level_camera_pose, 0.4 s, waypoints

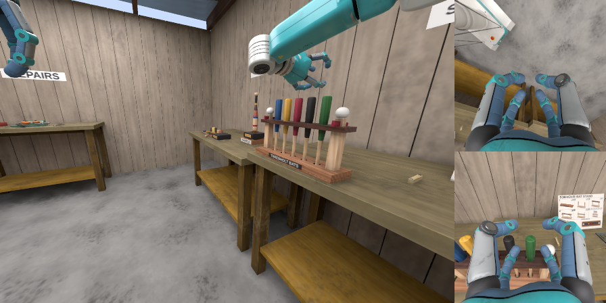R 281 -97 552, 90 15 40, 19 70 -69, 55, tips 0 -34 123, 34 0 123, 0 34 123, -35 0 123. L -309 -55 237, 0 100 3, -98 1 -22, 28, tips 0 20 123, 21 0 123, 0 -21 123, -21 0 123. Base. Head -12 15. Camera 234, 0 26 97, 100 0 0
R570476388590515540519570431055t500500500i500500500m500500500r500500500 L423486309500600503402501478028t500500500i500500500m500500500r500500500 B500500500 E500500

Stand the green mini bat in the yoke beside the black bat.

done
